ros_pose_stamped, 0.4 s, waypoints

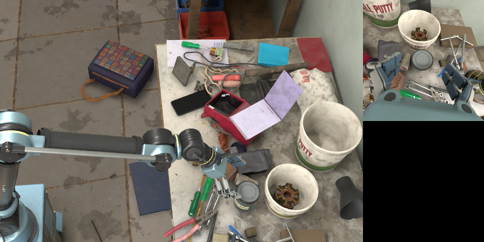R 1069 3 166, 65 -18 -74, -27 -96 0, 112. Camera 736 -713 1748, 9 52 -85, 99 -10 4
pose: {position: {x: 1.0688, y: 0.0033, z: 0.1659}, orientation: {x: 0.924, y: -0.127, z: 0.356, w: 0.050}}
gripper: {position: 0.1117}

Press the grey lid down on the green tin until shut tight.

pose: {position: {x: 1.0249, y: 0.0158, z: 0.1985}, orientation: {x: 0.925, y: -0.127, z: 0.355, w: 0.051}}
